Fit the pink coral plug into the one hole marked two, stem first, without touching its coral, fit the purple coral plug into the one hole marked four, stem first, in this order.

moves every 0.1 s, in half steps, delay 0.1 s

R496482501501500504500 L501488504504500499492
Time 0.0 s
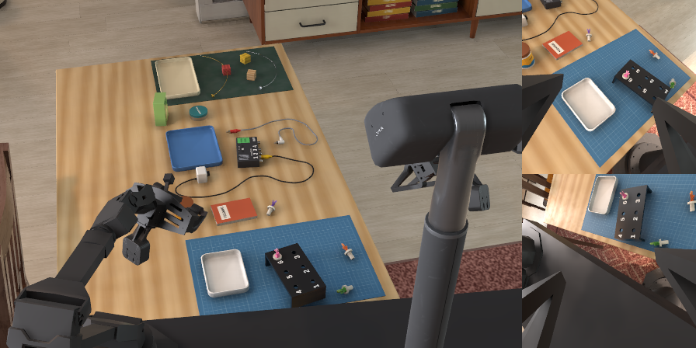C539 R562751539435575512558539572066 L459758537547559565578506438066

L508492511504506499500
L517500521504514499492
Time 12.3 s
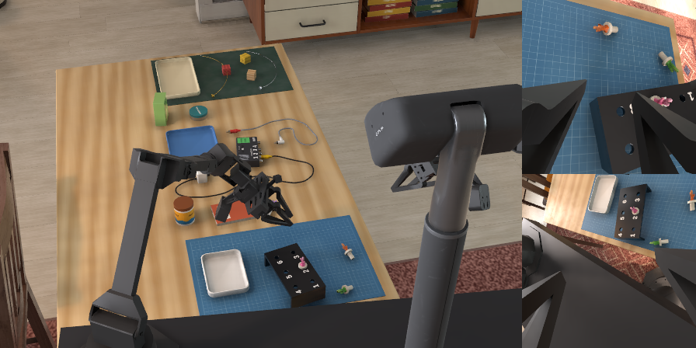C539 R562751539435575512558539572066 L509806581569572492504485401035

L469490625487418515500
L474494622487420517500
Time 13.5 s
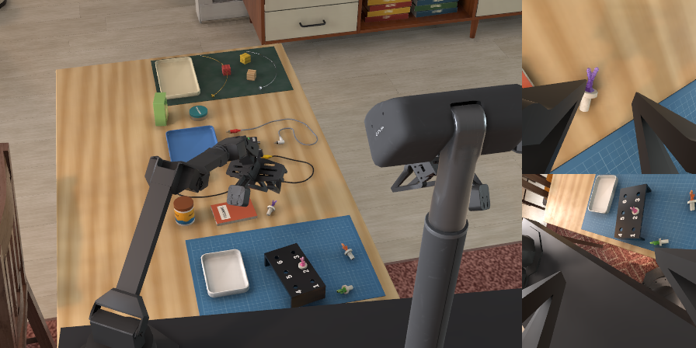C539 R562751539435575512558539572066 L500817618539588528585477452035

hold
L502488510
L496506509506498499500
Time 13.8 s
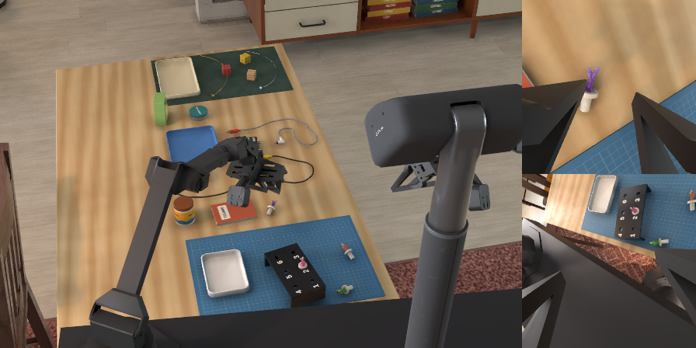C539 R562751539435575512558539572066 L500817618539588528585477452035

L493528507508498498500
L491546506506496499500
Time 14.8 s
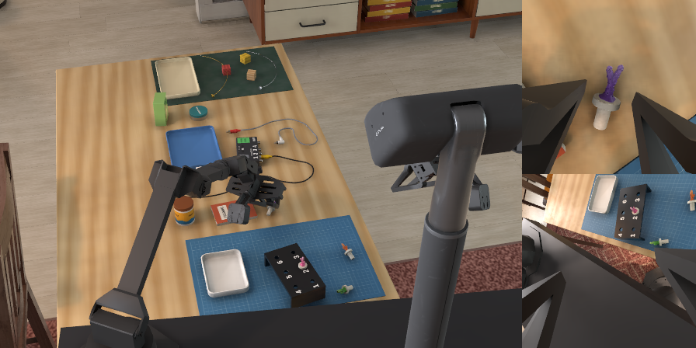C539 R562751539435575512558539572066 L499829618539587531585479453035

L499464516
L499454515507498496500
L497452515
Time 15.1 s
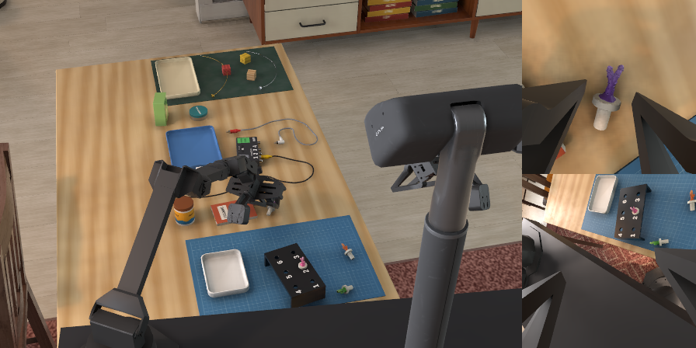C539 R562751539435575512558539572066 L499829618539587531585478453035

L497454513
hold
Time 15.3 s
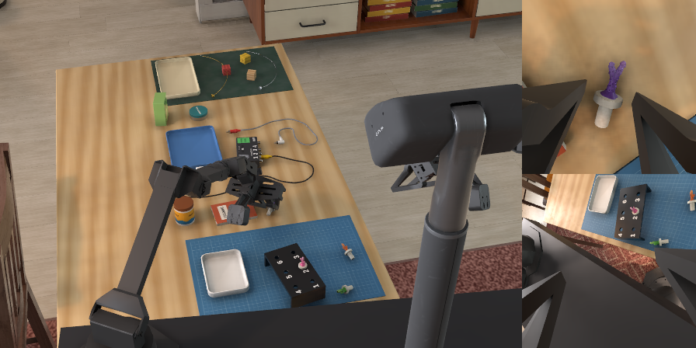C539 R562751539435575512558539572066 L499830618539587530586478453035

hold
hold
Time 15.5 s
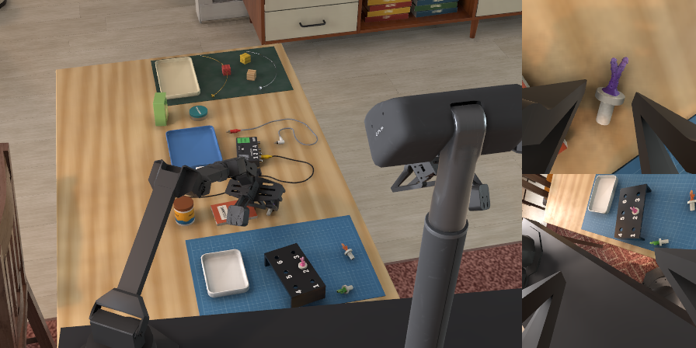C539 R562751539435575512558539572066 L499830617539587530586478453035

L501446522511500496478
hold
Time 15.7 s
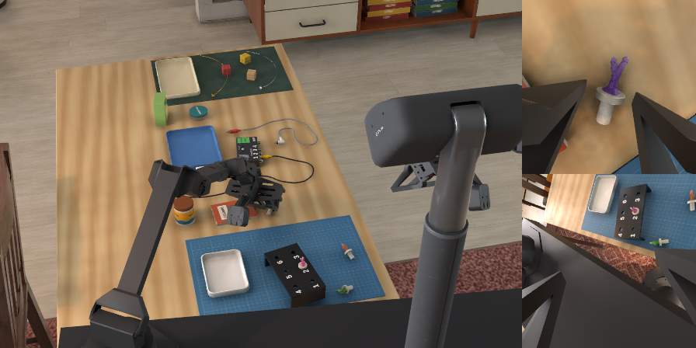C539 R562751539435575512558539572066 L499830617539587530586478453035

hold
hold
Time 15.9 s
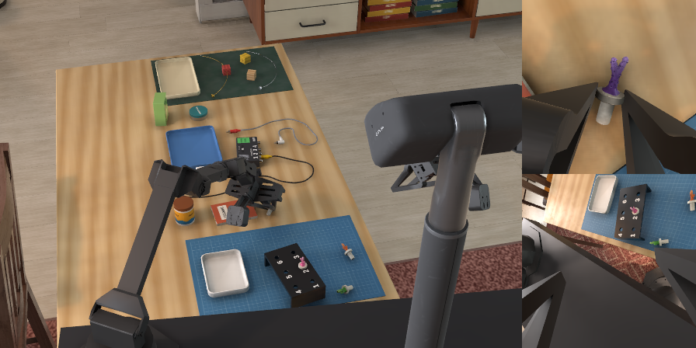C539 R562751539435575512558539572066 L499830617539587530585478453019

hold
L500446520510498498490
hold
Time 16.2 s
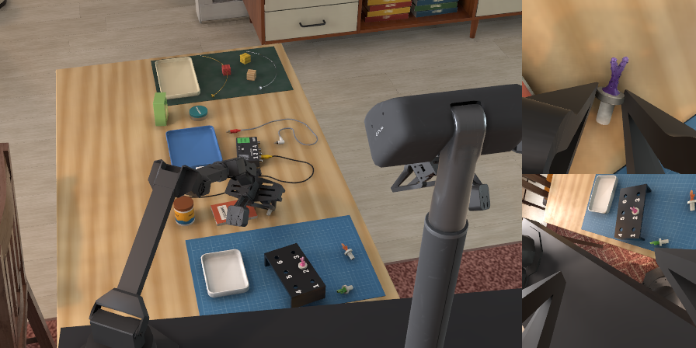C539 R562751539435575512558539572066 L499830617539587530585478453019

hold
hold
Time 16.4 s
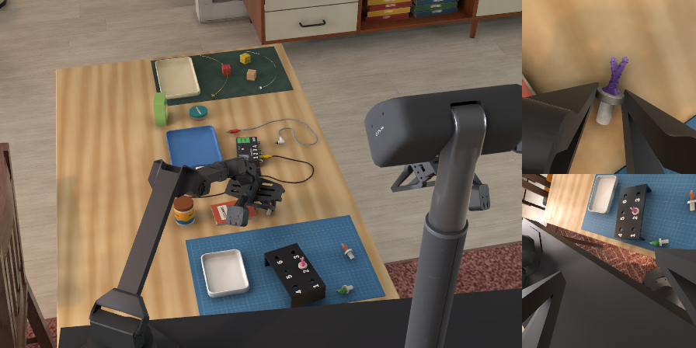C539 R562751539435575512558539572066 L498830617539587530586479453019

L502440518509500496500
L499434515509504496500
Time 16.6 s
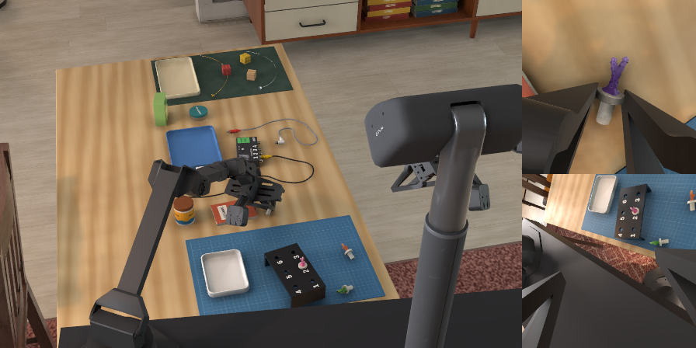C539 R562751539435575512558539572066 L498830617538587530586479453019

L497424505510516498500
L492418491510530498500
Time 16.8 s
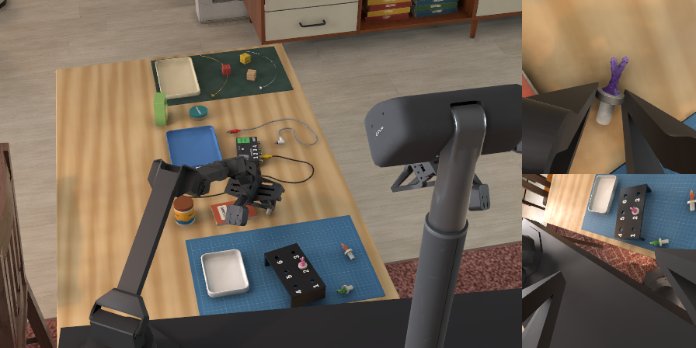C539 R562751539435575512558539572066 L498830617539587530585479452019

L487420476510548498500
L484428460508560498500
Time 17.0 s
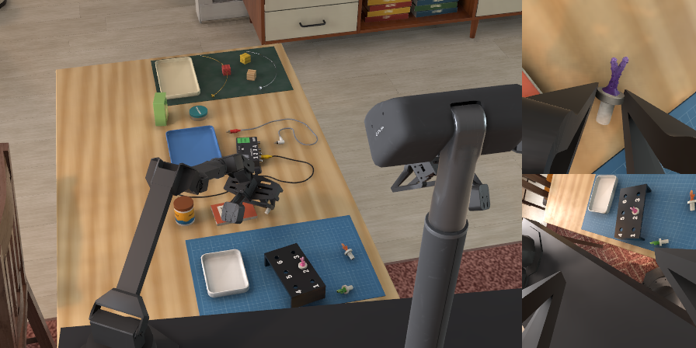C539 R562751539435575512558539572066 L498827615541587527580480443019

L482438451508570498500
L483446446506574499500
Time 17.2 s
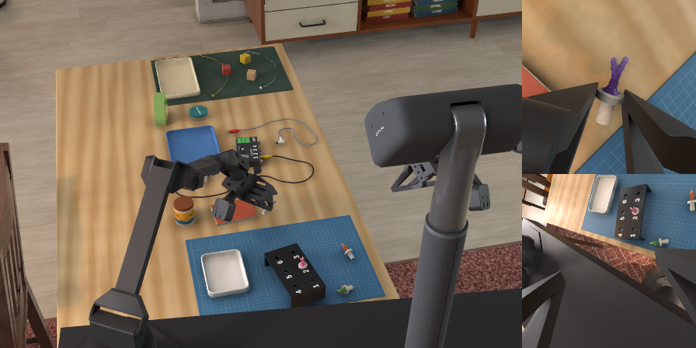C539 R562751539435575512558539572066 L496825610544588519568481429019

L485454446506576499500
L484462444506576499500
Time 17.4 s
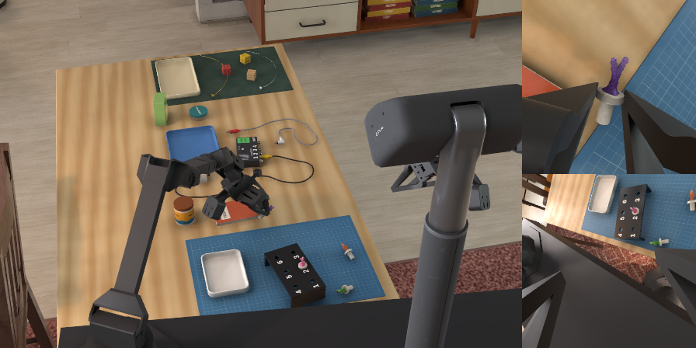C539 R562751539435575512558539572066 L494824605547588509552481416019

L482484440504572499500
L480502441500568500500
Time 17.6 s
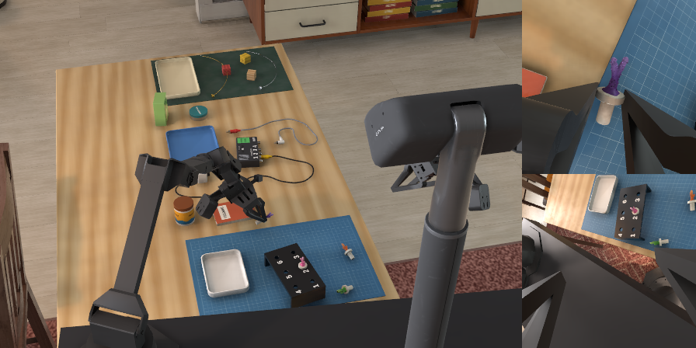C539 R562751539435575512558539572066 L493825599547588498532481407019

L484510452500554500500
L493514465500540500500
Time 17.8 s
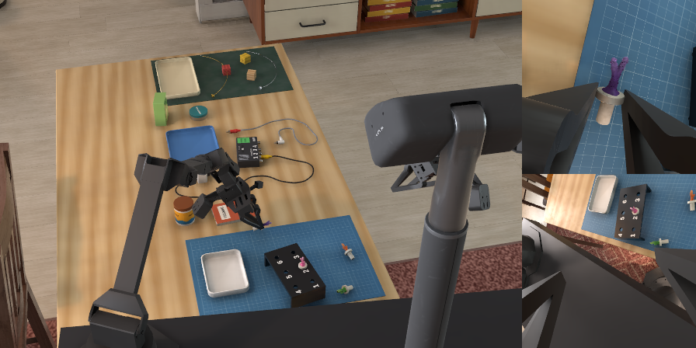C539 R562751539435575512558539572066 L492826594546588490514481403019

L499516484502522500500
L504510499504510499500
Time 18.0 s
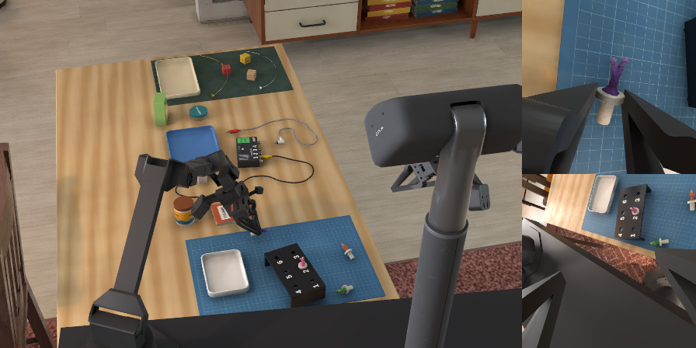C539 R562751539435575512558539572066 L491827592545588485506481402019

L507504505
L508500509
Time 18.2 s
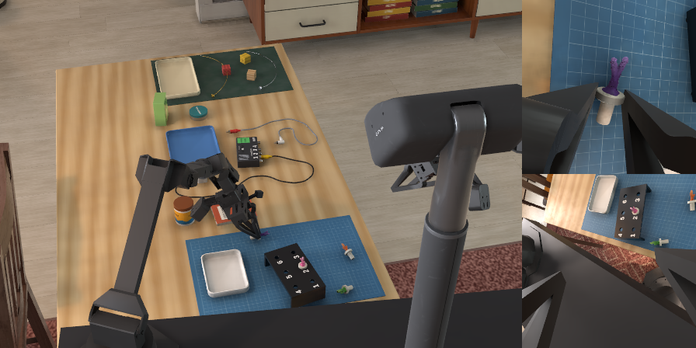C539 R562751539435575512558539572066 L490830591544588483502480402019

hold
hold
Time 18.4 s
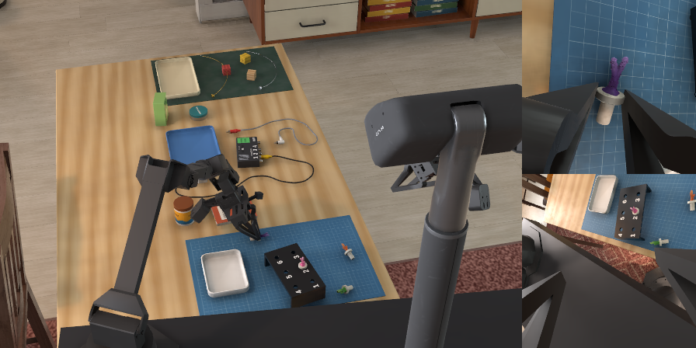C539 R562751539435575512558539572066 L490831591544588483502480402019

L507482513505500497500
L505474515505500497516
L505472515
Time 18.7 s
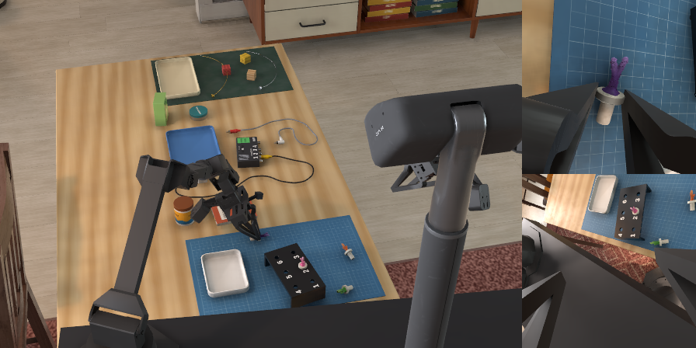C539 R562751539435575512558539572066 L490830591544588483502480402019

hold
hold
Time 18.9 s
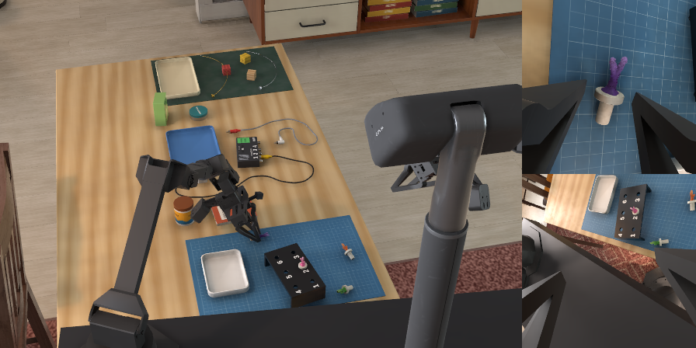C539 R562751539435575512558539572066 L490830590544588483502480402035

L506470517
L506464517507498496500
L506454517509498496500
L508438517510498498500
L509420514511500504500
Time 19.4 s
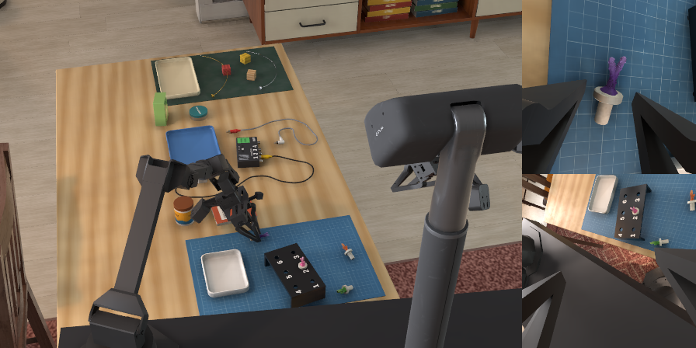C539 R562751539435575512558539572066 L490830590544588483502480402035

L511400516514500520500
L517394515518502537500
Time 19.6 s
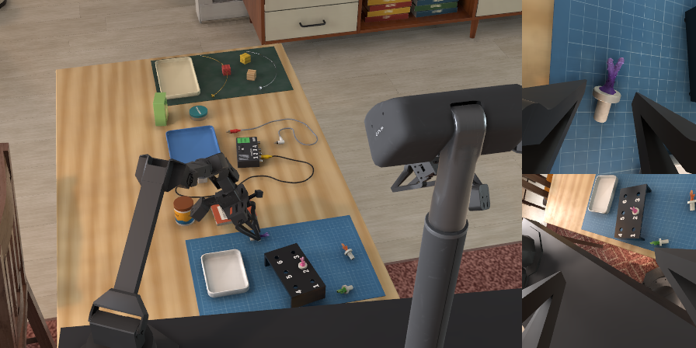C539 R562751539435575512558539572066 L490828591543589484503480402035

L522416510518506558500
L524440509521508571500
